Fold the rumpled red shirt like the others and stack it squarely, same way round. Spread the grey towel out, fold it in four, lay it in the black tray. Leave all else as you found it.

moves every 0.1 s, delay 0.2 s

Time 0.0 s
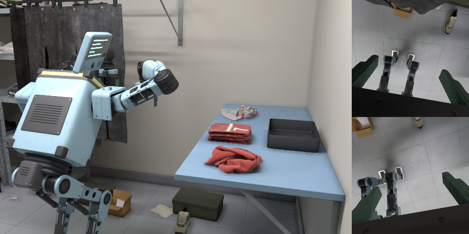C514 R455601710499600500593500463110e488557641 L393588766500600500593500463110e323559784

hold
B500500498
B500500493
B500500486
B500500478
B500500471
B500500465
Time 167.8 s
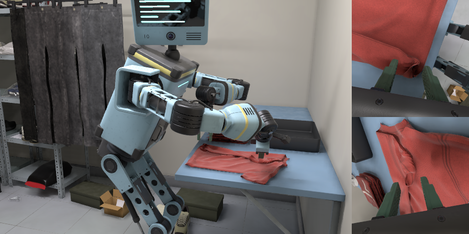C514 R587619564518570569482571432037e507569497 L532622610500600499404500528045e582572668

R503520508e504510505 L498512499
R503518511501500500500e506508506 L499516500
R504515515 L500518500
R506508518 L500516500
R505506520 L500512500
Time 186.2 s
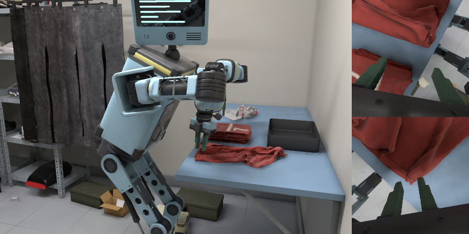C514 R525624587490600498570505429031e529544516 L545597631500600500401500512081e586555696

R500502502498514500500
R500501501498514500500
R500501501499514500500
R499502501499514500503
R500502500499514500500
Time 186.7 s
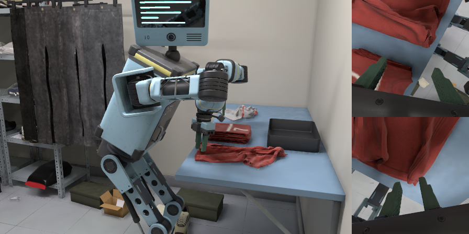C514 R526624588490599496548501412032e530544518 L545597631500600500401500512081e586555696

R500502500499515500500
R500502500500516501500
R500501500500516502500
R500502500500516502500e498500498
R500503500500517502500
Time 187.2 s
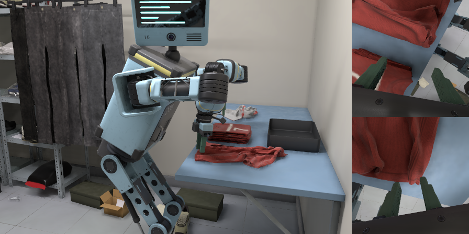C514 R525625588488599498521500402035e530546516 L545597631500600500401500512081e586555696

R500503500500516503500
R500503499500515503500
R500503500500514502500
R500504500501512501500
R500506500501511500500
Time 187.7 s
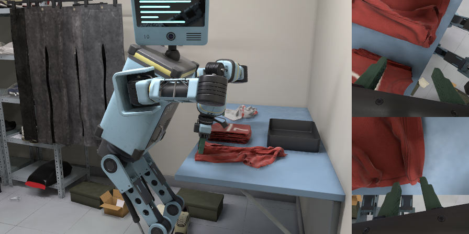C514 R526627588483599502491500400035e528548515 L545597631500600500401500512081e586555696

R500510500500509500500
R500513500500507500500
R500512500500505500500
R499510500500503500500
R500506500500502500500
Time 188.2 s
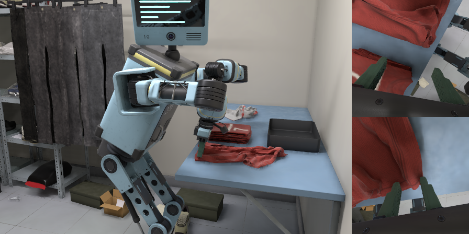C514 R526632588483598505473501404035e528552513 L545597631500600500401500512081e586555696

hold
hold
hold
R500500500500500500488
hold
hold
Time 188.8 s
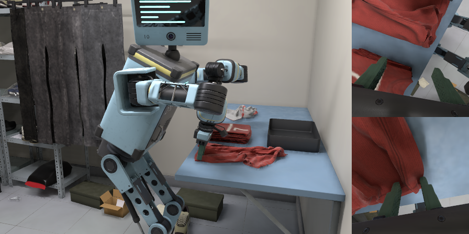C514 R526634588483598506471500404034e528553513 L545597631500600500401500512081e586555696

hold
R500500500500500500490
hold
R500500500500500500497
hold
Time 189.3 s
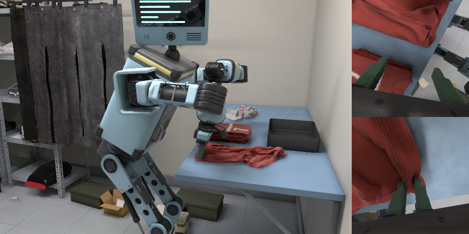C514 R526634588483598506471500404013e528553513 L545597631500600500401500512081e586555696

R500500500500500500495
hold
hold
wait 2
R500500500500500500490
hold
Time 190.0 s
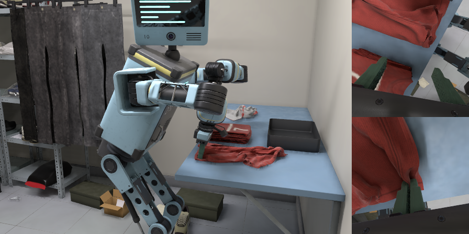C514 R526634588483598506471500404003e528553513 L545597631500600500401500512081e586555696

hold
R500495499e500492502
R501490498499499500500e499489499
R501486497e497488497
R501485496
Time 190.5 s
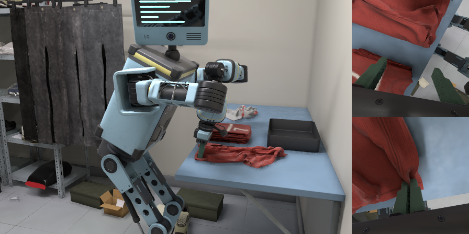C514 R526632588483598505471500404003e528552513 L545597631500600500401500512081e586555696

R501487494
R500491492501500500500
R499494488502500500500
R499495485503501500500
R498495483503501500500
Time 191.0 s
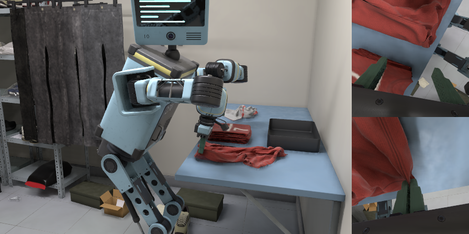C514 R526626584483598506472501404003e522547508 L545597631500600500401500512081e586555696

R496496482504501500500
R496497481504501500500
R496498480504501500500
R496498480504501500500
R497498480504500500500
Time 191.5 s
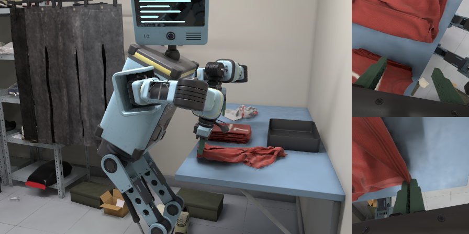C514 R524623574484598514470509405003e507548497 L545597631500600500401500512081e586555696

R497499481504500500500
R497500482503501499500
R497500482502501499500
R497500482502501499500
R497500482503501500500
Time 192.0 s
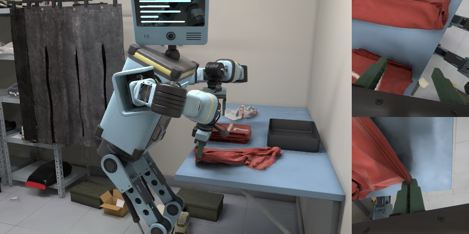C514 R522623563485597521469516406003e491550489 L545597631500600500401500512081e586555696

R496501483503500500500
R496501487
R498500491501500499500
R499500495
R500500498
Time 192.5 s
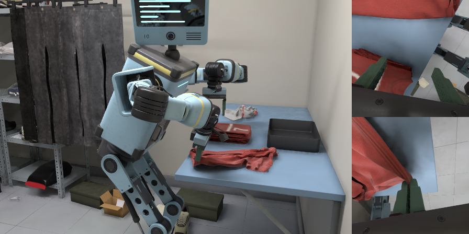C514 R521623556487596525469520407003e479552486 L545597631500600500401500512081e586555696

hold
hold
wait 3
L497502496501496500496
L494505492501492500491
L491507487501489500500
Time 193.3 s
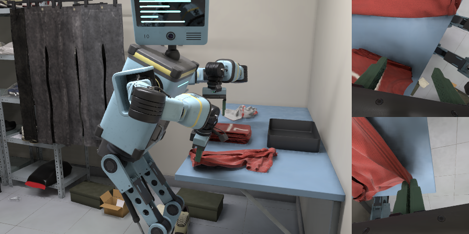C514 R521623555487596525469520407003e478552486 L545597631500600500401500511081e586555694

L489509484501486500486
L488510483501484500500
L488510484501484500494
L489509484500485500500
L489509485501485501495
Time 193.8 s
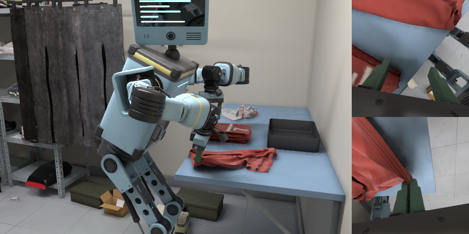C514 R521623555487596525469520407003e478552486 L539601624500600502401500486063e586556682

L490509486501485501500
L490509486501485501495
L491509487501485501500
L492509488501485501496
L492509489500486501500
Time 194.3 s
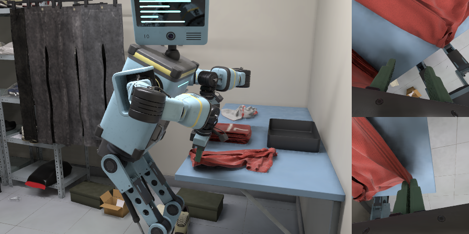C514 R521623555487596525469520407003e478552486 L534606616498600504409500458053e584558671

L492509489500486501500
L493509489501485501500
L494509490501485501497
L494509491501486501500
L493508491501486501500
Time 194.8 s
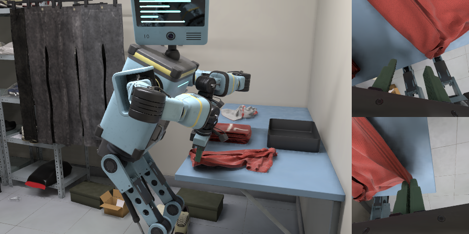C514 R521623555487596525469520407003e478552486 L530611610495600505422500437049e582561665

L494508491501485501500
L494509491501484502496e498504494
Re502496501 L495509492501485502500
L495508492501485502500
L495508493501485502500
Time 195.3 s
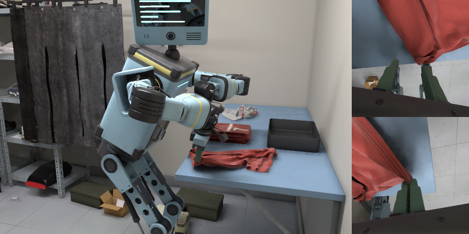C514 R521623555487596525469520407003e478552486 L526616605491599506446500416042e580565660

L496508494500485502500
L497506495500488502500
L499504497500491501497
L499502498500495500497
hold
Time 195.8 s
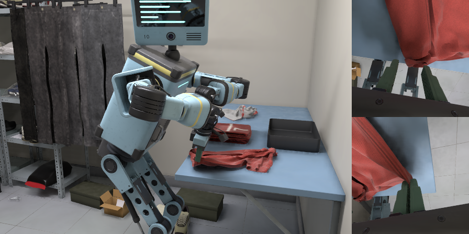C514 R521623555487596525469520407003e478551486 L524620601486599504469500405040e580569659

L500500500
hold
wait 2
L500500496
L499500492500500500493
L498502489
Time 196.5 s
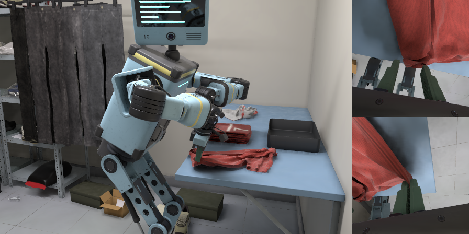C514 R521623555487596525469520407003e478551486 L524621601487599504472500404039e580569659

L497503487500501500490
L498504487
L498505490500500500496
L499506493
L500507496
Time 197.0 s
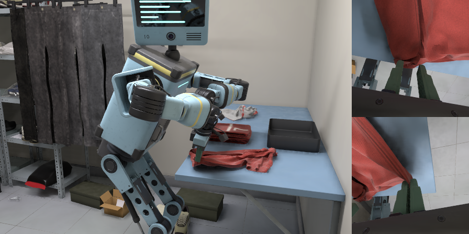C514 R521623555487596525469520407003e478551486 L523622595487599504471500404022e577570653

L499509498
L499510499
L500512499
L500513500
L500511500
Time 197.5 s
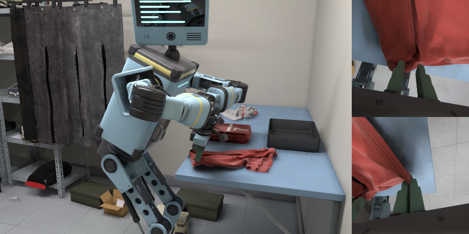C514 R521623555487596525469520407003e478551486 L523627593487599504471500404022e576573653

L500508500
hold
L500501500
hold
hold
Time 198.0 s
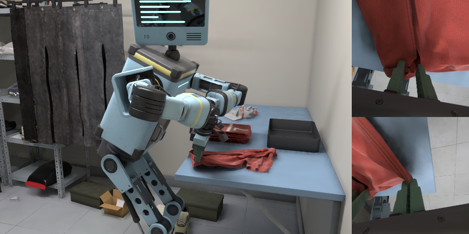C514 R521623555487596525469520407003e478551486 L523631593487599504471500404022e576575653

L500500500500500500489
hold
hold
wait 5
L500500500500500500495
L500500500500500500495
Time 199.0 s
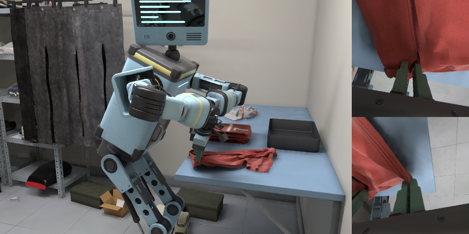C514 R521623555487596525469520407003e478551486 L523631593487599504471500404011e576575653

hold
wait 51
R501498500 L501495501
R501497500500501501500 L502490501
R502495499 L504484502
R503494499 L505481504
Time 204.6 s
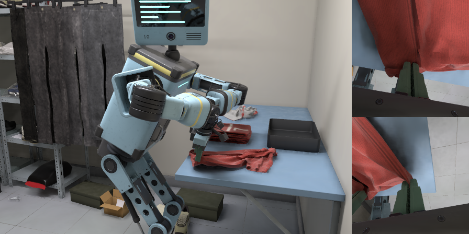C514 R521622555487596525468520407003e478551486 L523629593487599504471500404002e576574653

R504493499 L506482505
R504493499501500500500 L507484506e505488507
R504493499 L509486507499501500500e506489511
R505493499 L510487508498501501500e507492514
R505492499501499499500 L511487509497501501500
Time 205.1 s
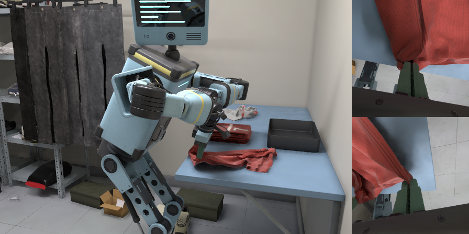C514 R523619554486595526468521408003e478549486 L527620596487599503471499404002e579568657

R504492499 L512487510496501500500
R505492498501499499500 L512488511495501500500
R505492498501498499500 L514490512495501501500
R506491498501498499500 L516490513494501501500
R506491499501498499500 L516491515493502501500
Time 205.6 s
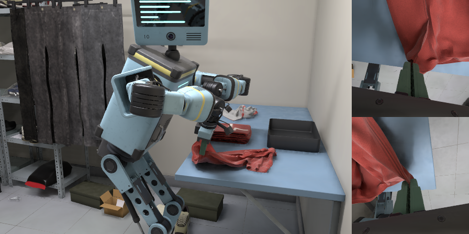C514 R525614554487595528470523407003e478548486 L533613602485599495469491405002e583565669

R506492499501498499500 L517493516492502501500
R506492498501497499500 L518495516492502501500
R505493498501497499500 L515497513493502501500
R504495499 L511499509495501501500
R502498499500500499500 L506499504
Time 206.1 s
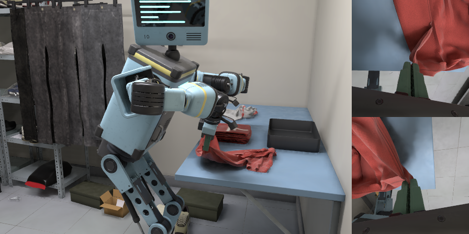C514 R528610553488595529474525407003e478547486 L542610609483597483467478408002e585566685

hold
L500500500500500500500
hold
hold
hold
hold
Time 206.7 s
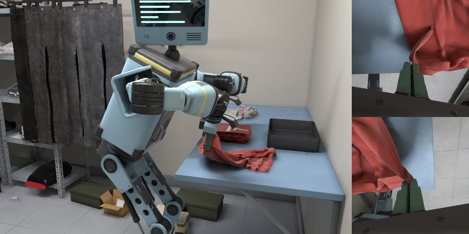C514 R529609553489595529475525406003e478547486 L544609611482596480466475409002e585568691

hold
R503495499500500499500 L505495501
R508489498500501498500 L512490502499498499500
R513483496501502497500 L518484503498497499500
R517480495501503496500 L522480504498497499500
R518478494500503495500 L523478503498497499500
R518477494500503495500e501490502 L523477503498497498500
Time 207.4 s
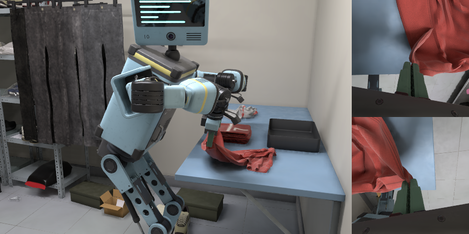C514 R533604551493595530474527407003e478545486 L550604612484596477469473409002e585564696

R518476494500502495500e501488502 L523476503498497498500
R518476495500502494500 L522476502498498498500
R518476495500502494500 L522476501498498498500
R518476494500501495500 L521476500497499497500
R518475494500501495500 L520475499497499497500e499485505
